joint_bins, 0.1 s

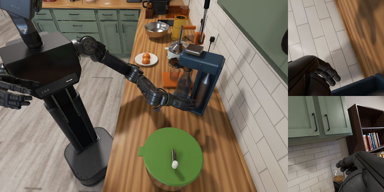R joints 88 59 -44 144 -127 70 -65, 419 -87 485, 45 79 -42, 87 -27 41, 81, tips 13 -10 103, 18 89 104, 3 90 105, -11 90 102, -24 88 86. L joints 29 40 -23 96 -19 -81 -1, 582 463 141, 0 89 -46, -100 -4 -8, 33, tips 13 -16 104, 18 -62 105, 3 -62 105, -10 -63 102, -23 -64 92. Torso joints 811. Camera 840 -68 764, -52 46 -72, 66 75 -1

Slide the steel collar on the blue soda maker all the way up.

128 128 128 128 128 128 128 255 128 128 128 128 128 128 128 128 128 128 128 128 128 128 128 124 118 140 129 111 128 114 105 128 128 128 128 128 128 128 128 128 128 128 128 128 128 128 128
